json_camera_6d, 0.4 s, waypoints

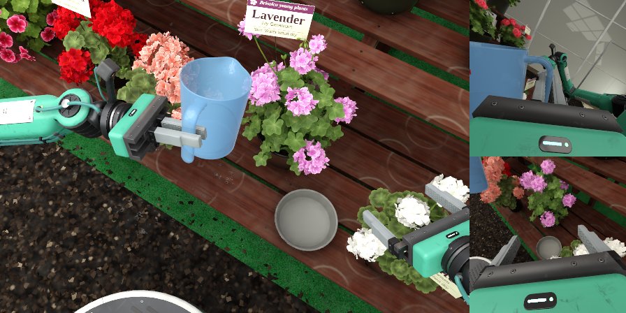R 278 81 621, -29 -45 85, 92 -36 13, 110. L -60 -31 581, 94 20 -27, -33 68 -65, 10. Camera 1348, 0 -40 -92
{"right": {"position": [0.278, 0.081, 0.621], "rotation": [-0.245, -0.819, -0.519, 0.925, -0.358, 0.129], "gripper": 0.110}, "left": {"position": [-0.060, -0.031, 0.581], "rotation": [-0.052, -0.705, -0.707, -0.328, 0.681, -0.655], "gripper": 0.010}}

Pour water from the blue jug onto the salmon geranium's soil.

{"right": {"position": [0.278, 0.081, 0.622], "rotation": [-0.246, -0.819, -0.519, 0.925, -0.358, 0.128], "gripper": 0.110}, "left": {"position": [-0.148, -0.082, 0.595], "rotation": [0.005, -0.778, -0.628, -0.355, 0.586, -0.728], "gripper": 0.000}}
